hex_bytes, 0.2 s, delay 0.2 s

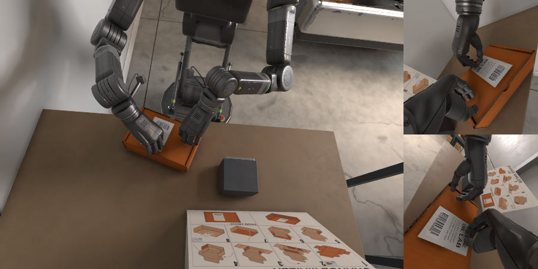R -96 678 274, -4 99 -13, 88 -3 -47, 7, tips 15 36 125, 21 57 126, 4 57 125, -13 58 122, -27 60 110. L 27 679 315, 0 100 0, 63 0 78, 16, tips 15 -31 124, 21 -62 125, 4 -62 126, -13 -62 122, -28 -65 109. Base. Camera 1570, 9 90 42, 99 -10 0

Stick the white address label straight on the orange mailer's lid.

800800800800800800ED78008008008008008008008008008008008008008008007FD7FE847800800800D56800800800800800800800800800800800800800800800800800800
